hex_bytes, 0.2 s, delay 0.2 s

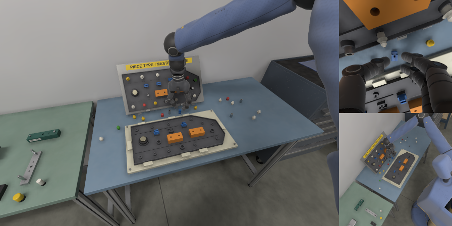R 61 556 654, 9 100 -1, 99 -9 -13, 23, tips 0 -23 176, 15 22 178, -15 22 178. Head -2 43. Camera 594, 0 69 73, 100 0 0

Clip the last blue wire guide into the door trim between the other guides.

7FC80081D8018017E2DA2800800800800800800800800800800800
